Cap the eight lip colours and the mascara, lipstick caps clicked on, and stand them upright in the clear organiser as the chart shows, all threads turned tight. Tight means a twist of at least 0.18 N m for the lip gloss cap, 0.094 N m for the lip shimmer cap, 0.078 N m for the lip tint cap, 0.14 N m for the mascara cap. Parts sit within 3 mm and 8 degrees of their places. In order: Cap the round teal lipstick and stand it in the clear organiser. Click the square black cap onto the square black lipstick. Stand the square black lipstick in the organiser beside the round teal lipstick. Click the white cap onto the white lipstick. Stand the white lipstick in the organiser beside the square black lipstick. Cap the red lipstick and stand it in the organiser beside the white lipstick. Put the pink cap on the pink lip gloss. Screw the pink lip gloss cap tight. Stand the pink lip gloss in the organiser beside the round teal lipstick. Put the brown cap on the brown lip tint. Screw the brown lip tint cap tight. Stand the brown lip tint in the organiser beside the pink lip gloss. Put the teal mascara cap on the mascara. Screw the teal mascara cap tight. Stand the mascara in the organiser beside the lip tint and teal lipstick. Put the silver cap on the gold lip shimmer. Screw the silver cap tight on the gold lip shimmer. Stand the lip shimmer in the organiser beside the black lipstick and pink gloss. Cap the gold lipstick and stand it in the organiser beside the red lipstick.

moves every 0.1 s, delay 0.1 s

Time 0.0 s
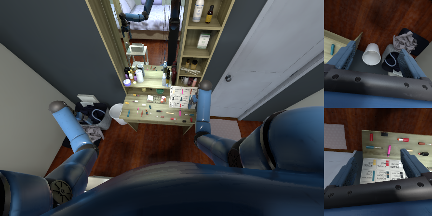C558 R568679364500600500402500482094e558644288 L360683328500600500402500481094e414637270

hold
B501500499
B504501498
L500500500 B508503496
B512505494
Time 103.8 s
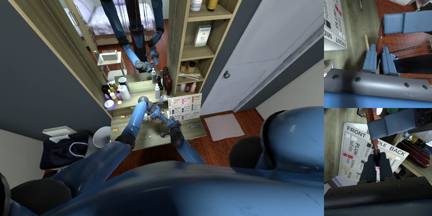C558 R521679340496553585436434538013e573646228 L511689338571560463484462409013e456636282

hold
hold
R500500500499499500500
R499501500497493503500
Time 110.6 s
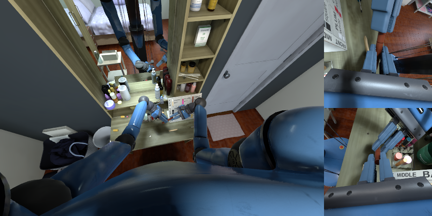C558 R520680340425565486465479591013e555650269 L512688338571560463484462409013e456636283

R499500499460535492500
R500500499460535492500
R500500500460535493500
R500500500460534493500
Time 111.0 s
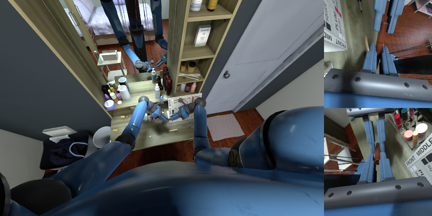C558 R520680340425565486518540590013e555650269 L512688338571560463484462409013e456636282

R500499500459535492500
R499499500462533492510
R499500500477520496507
hold
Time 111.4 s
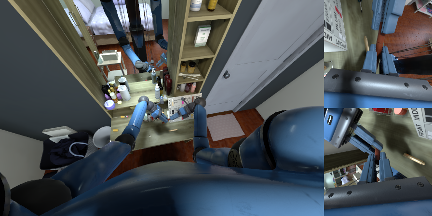C558 R519680339425565486557574537013e555650269 L512688338571560463485462409013e456636282

hold
R500499500503498500500
R500499500517486503500
R500500500531473506500
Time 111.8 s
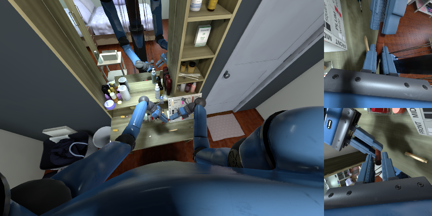C558 R519680340425565486556573540020e555650269 L512688338571560463484462409013e456636282

R500500500538467507500
R500500500539466507500
R500500499539467507500
R500499499539467507500
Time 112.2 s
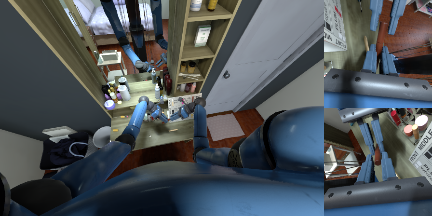C558 R519680340425565486515537591020e555650269 L512688338571560463484462409013e456636282

R500499500539466507500
R500500500539466507500
R500500500539466508500
R500500500539466508500
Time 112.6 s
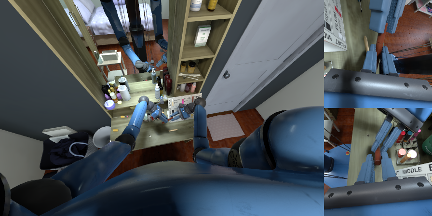C558 R519680340425565486464478591020e555650269 L512688338571560463484462409013e456636282

R500500500539467507500
R500500500536469507480
R500499500522481504500
R500499500507494501500
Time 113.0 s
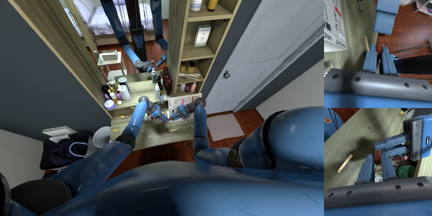C558 R519680340425564486437435542020e555650269 L512688338571560463484462409013e456636283

R500500499501499500500
hold
hold
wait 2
R500500500483514497500
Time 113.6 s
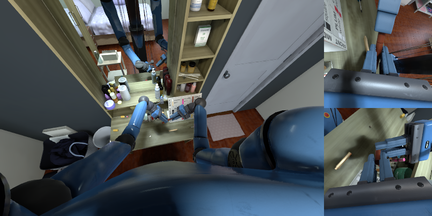C558 R519680340425565487436434538013e555650268 L512688338571560463484462409013e456636282

R500500500466529494500
R500500500462533493500
R500499500463532493500
R500500500500500500500
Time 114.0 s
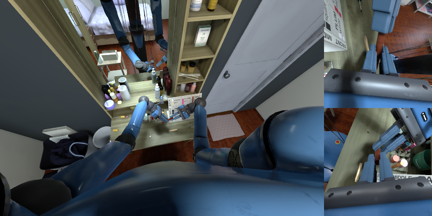C558 R519680340425565486457468584013e555650269 L512688338571560462484462409013e456636283

R500500500
hold
hold
hold
R500500500497502500500
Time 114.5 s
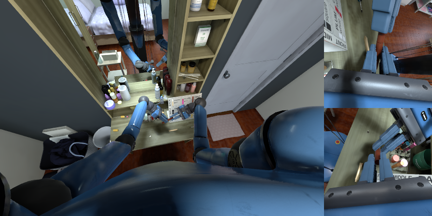C558 R519680340425565486453462579013e555650269 L512688338571560463485462409013e456637282

R500500500484514497500
R500499500470527494500
R500499500466530494500
R500500500469526495500
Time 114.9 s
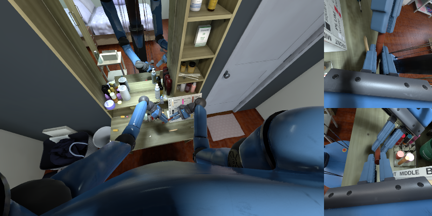C558 R520680340425565486469484594013e555650268 L512688338571560462484461409013e456636283

R500500500478519496500
R500499500487512498500 L500500500500500500511
R499499500494506499500
hold
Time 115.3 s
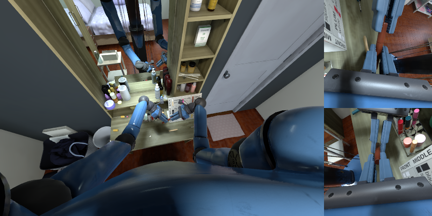C558 R520680340425565486498519598013e555650269 L512688338571560462484461409013e456636283

R500500500
hold
hold
hold
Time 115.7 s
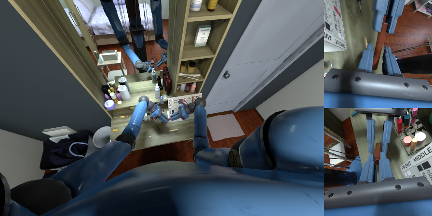C558 R519680340425565486500521598013e555650268 L512688338571560462484461409024e456636283

hold
L493494504
L484489506500499501500
L473490504498496505500
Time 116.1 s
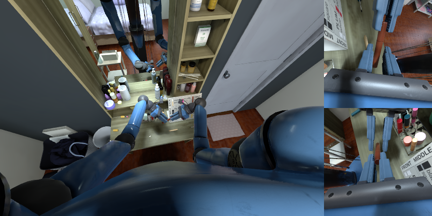C558 R519680340425565486500520598013e554650268 L510686339571560463484462409024e456636283

L463495498495491510500
L456505489492485515500
R499499500 L452515481490481519500
R495500503502499496500 L451519478490478521500
